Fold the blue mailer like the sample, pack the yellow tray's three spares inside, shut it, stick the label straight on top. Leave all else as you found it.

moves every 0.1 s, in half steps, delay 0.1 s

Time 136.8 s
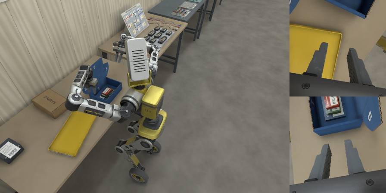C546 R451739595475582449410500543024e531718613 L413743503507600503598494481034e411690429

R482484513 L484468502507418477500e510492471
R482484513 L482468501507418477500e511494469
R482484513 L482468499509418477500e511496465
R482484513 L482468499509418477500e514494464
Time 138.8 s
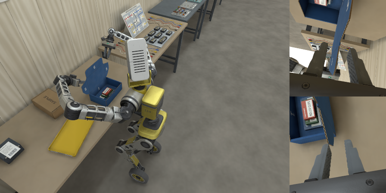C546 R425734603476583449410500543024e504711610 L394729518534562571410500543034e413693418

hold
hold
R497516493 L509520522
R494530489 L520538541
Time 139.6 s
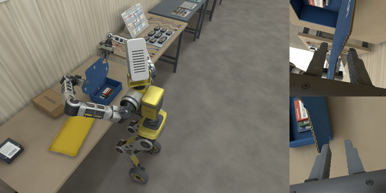C546 R422743600476583450410500543024e503714610 L398740530534562571410500543034e410695426

R495520493 L514526528
R501506496 L505508509500500500483
R516500490
R531500482498500502500 L500500498500500500474
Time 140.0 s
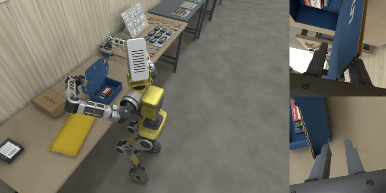C546 R421747598476583449410500543024e504716611 L402745536534562571410500543026e408697431

R537498471489500504500
R531500458483500508511
R516500446478498509500
R501500439476498511519
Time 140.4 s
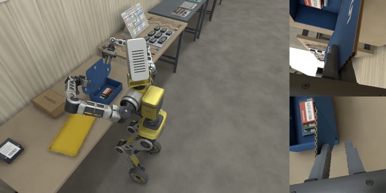C546 R428747592473579445410499544034e513719613 L402745536535562571410500544003e408697431

R487500439476500511500
R480500442478500509510e500506500
R474498444476500511500
R471500447476500511490
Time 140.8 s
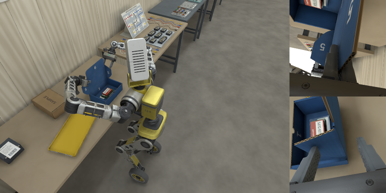C546 R426747580468566432410500543063e515721613 L402745536535562571410501544003e408697431

R471502461480500509500
R473500476487500506468
R479500489
R484500496498502502479
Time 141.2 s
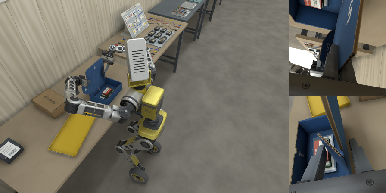C546 R421747571465554424409500542030e512724613 L401745536534562571409500542003e408697431

R490500497
hold
hold
R500500498500500500495
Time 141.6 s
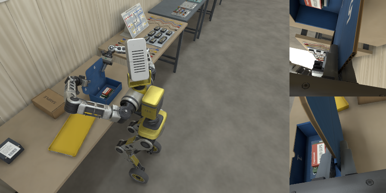C546 R419747570464553423410500543010e510724613 L401745536534562571410500543003e408697430

R500500498500500500495
R498500500500502500495 L499496496500500500510
L485470467
L467442436500500500512
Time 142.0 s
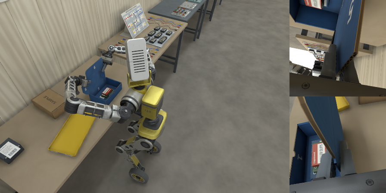C546 R419747570464553423409500542009e510724613 L401745535534562571410500543013e408697430

L456438427493500503500
L449454436483500508500e520464487
L438486454465500517500
L434508470454500522500
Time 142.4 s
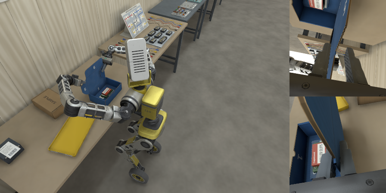C546 R418747570464553423410500543009e510724613 L394734523533565569410500543025e412692423

L455510487465500515500e502484553
L482504495
hold
L500502500
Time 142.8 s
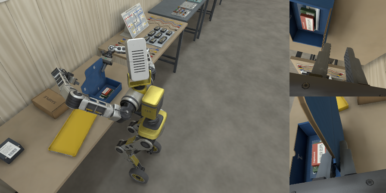C546 R418747570464553423410500543009e510724613 L383734517524583551410500543025e413687432

hold
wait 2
L502502502
hold
L502500500
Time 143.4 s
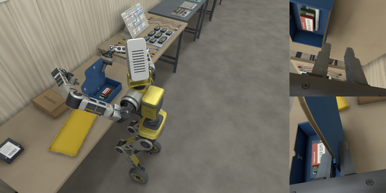C546 R418747570464553423410500543009e510724613 L383735517524583551410500543025e413687432

hold
hold
L501546510500502500500
L503584519500504500500
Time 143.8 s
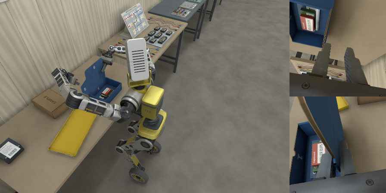C546 R419747570464553423410500543009e510724613 L383735518524583551410500543025e413687431

L517570509502504498500
L533526495506502499500
L538504489515500494500
L539500496524500487506
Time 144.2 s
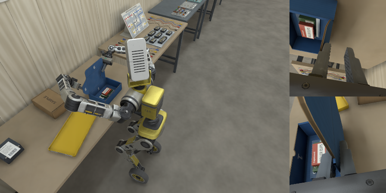C546 R419747570464553423409500542009e510724613 L388747519526581553411499545024e411692430

L535500507531500482500
L534500517533500483519
L532498527535500483500
L531498533535502481513
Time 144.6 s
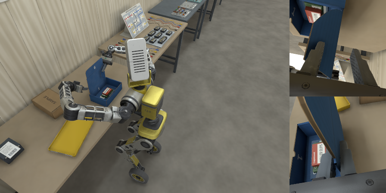C546 R419747570465553423409501541009e510724613 L395748521534563569410500544045e409699420

L527498536535500481500
L525500538535500483506
L521498537535500483500
L519500537535500483497
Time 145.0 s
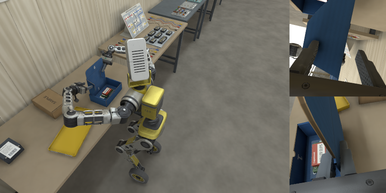C546 R419747571465553423409501542009e510724613 L401747528542538583411500545063e406712417

L515502537535500483500
L511502534533500483487
L505500531526500486500
L502500527520498491481
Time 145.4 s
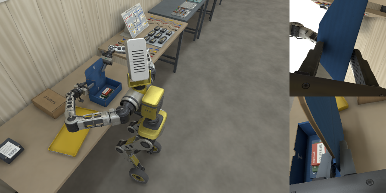C546 R419747571464553423410500543009e510724613 L404747536545511589411500545048e404727420

L500500524511498496500
L501500522504500499481
R502498498500502500500 L500500514500500500500
R504496501500504500509 L503500507498500500489
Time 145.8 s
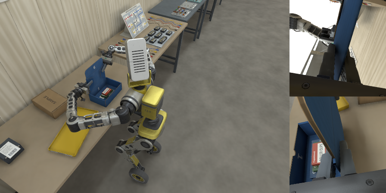C546 R419747571464553423409500542009e510724613 L404747541545503589411500545011e404734424

R511488510500504500500
R517480521500504500510
R521472534
R521472537500500502504
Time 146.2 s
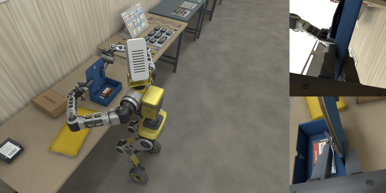C546 R421745573462553424411500545020e513724613 L404747541545503589411500545009e404734425

R522472542
R520474539500500500500
R513482524
hold
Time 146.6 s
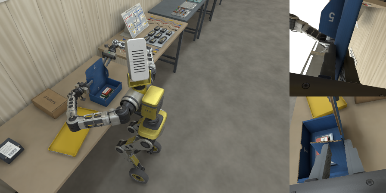C546 R426739582462553424411500545024e517723613 L404747541545504589411500545009e404734425

hold
hold
hold
hold
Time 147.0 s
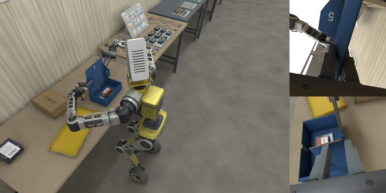C546 R426739582462553424411500545024e517722613 L404747541545504589411500545009e404734425

R531470523522500487500 L513502494508500513500
R561440537546500477509 L524504487514500528500
R565422510556500474500 L531506484517500533500
R548428465554500474532e479436489 L531508484517500533500
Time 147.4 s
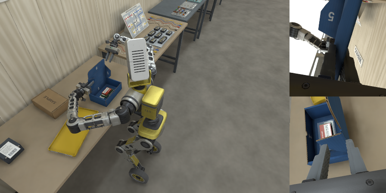C546 R434730586468571438411500545033e518718613 L407748539544504590411486544009e404735423

R509452427546500477500e450434482 L529510484517500533500
R476480405535500481526e427440475 L528512486517500533500
R459498397529500484500e414446467 L526514486517502533500
R459504395524500487510e415452461 L526516486518502531500
